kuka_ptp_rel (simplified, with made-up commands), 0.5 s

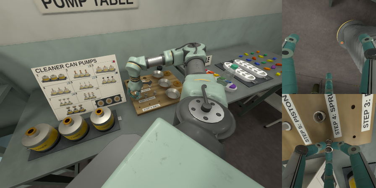R joints 82 73 -97 115 -126 93 90, 394 -393 34, 0 0 -100, -27 96 0, 15, tips 0 -16 146, 13 7 146, -13 7 146. L joints 98 84 -83 134 -122 125 -63, 301 383 188, 0 0 -100, 33 -95 0, 142, tips 0 82 147, 71 -41 147, -71 -41 147. Torso joints 446. Base. Head -50 48. Camera 75 -61 567, 43 -52 -74, -77 -64 0

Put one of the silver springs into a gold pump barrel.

R: PTP_REL {A1 5.44, A2 -0.75, A3 2.06, A4 2.09, A5 0.94, A6 7.99, A7 -1.39}
R: GRIP(0.5)
